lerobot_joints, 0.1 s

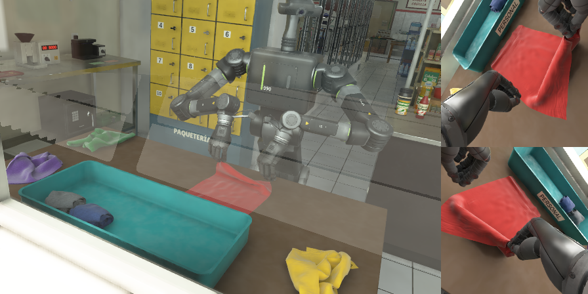R joints 43 31 -59 122 34 -98 56, 373 -81 885, -21 -4 -98, 96 20 -22, 0, tips 13 44 123, 21 45 124, 2 50 125, -12 47 122, -28 49 109. L joints 58 43 -73 118 49 -79 47, 396 117 885, -20 10 -97, -89 41 22, 0, tips 14 -43 124, 22 -52 126, 4 -50 125, -12 -51 122, -28 -53 109. Torso joints 330. Base. Camera 1541 459 1463, -84 -40 -38, -46 88 9
{"right_j1.pos": 43.3, "right_j2.pos": 31.2, "right_j3.pos": -59.1, "right_j4.pos": 121.8, "right_j5.pos": 34.2, "right_j6.pos": -97.6, "right_j7.pos": 56.2, "right_grip.pos": 0, "right_thumb_x.pos": 12.6, "right_thumb_y.pos": 43.9, "right_thumb_z.pos": 122.9, "right_index_x.pos": 21.1, "right_index_y.pos": 44.9, "right_index_z.pos": 123.8, "right_middle_x.pos": 1.5, "right_middle_y.pos": 49.8, "right_middle_z.pos": 125.4, "right_ring_x.pos": -12.4, "right_ring_y.pos": 46.8, "right_ring_z.pos": 121.7, "right_little_x.pos": -27.8, "right_little_y.pos": 48.8, "right_little_z.pos": 109.1, "left_j1.pos": 57.9, "left_j2.pos": 42.9, "left_j3.pos": -72.8, "left_j4.pos": 118.4, "left_j5.pos": 48.6, "left_j6.pos": -78.9, "left_j7.pos": 46.8, "left_grip.pos": 0, "left_thumb_x.pos": 14.3, "left_thumb_y.pos": -42.9, "left_thumb_z.pos": 124.1, "left_index_x.pos": 22.1, "left_index_y.pos": -51.6, "left_index_z.pos": 125.7, "left_middle_x.pos": 3.7, "left_middle_y.pos": -49.5, "left_middle_z.pos": 125.2, "left_ring_x.pos": -12.3, "left_ring_y.pos": -50.9, "left_ring_z.pos": 121.9, "left_little_x.pos": -27.9, "left_little_y.pos": -52.7, "left_little_z.pos": 109.3, "t1.pos": 330.4, "forward.pos": 0.0, "left.pos": 0.0, "turn_left.pos": 0.0}

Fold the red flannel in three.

{"right_j1.pos": 43.6, "right_j2.pos": 31.1, "right_j3.pos": -58.9, "right_j4.pos": 121.2, "right_j5.pos": 34.5, "right_j6.pos": -97.5, "right_j7.pos": 55.8, "right_grip.pos": 0, "right_thumb_x.pos": 19.8, "right_thumb_y.pos": 76.0, "right_thumb_z.pos": 104.5, "right_index_x.pos": 18.4, "right_index_y.pos": 28.0, "right_index_z.pos": 115.5, "right_middle_x.pos": 5.5, "right_middle_y.pos": 37.8, "right_middle_z.pos": 119.4, "right_ring_x.pos": -12.4, "right_ring_y.pos": 46.8, "right_ring_z.pos": 121.7, "right_little_x.pos": -27.7, "right_little_y.pos": 48.8, "right_little_z.pos": 109.1, "left_j1.pos": 58.1, "left_j2.pos": 42.6, "left_j3.pos": -72.7, "left_j4.pos": 117.6, "left_j5.pos": 48.9, "left_j6.pos": -78.9, "left_j7.pos": 46.4, "left_grip.pos": 0, "left_thumb_x.pos": 15.1, "left_thumb_y.pos": -46.8, "left_thumb_z.pos": 122.9, "left_index_x.pos": 21.5, "left_index_y.pos": -49.1, "left_index_z.pos": 125.0, "left_middle_x.pos": 4.0, "left_middle_y.pos": -49.2, "left_middle_z.pos": 124.9, "left_ring_x.pos": -12.3, "left_ring_y.pos": -51.0, "left_ring_z.pos": 121.9, "left_little_x.pos": -27.8, "left_little_y.pos": -52.8, "left_little_z.pos": 109.3, "t1.pos": 330.4, "forward.pos": 0.0, "left.pos": 0.0, "turn_left.pos": 0.0}
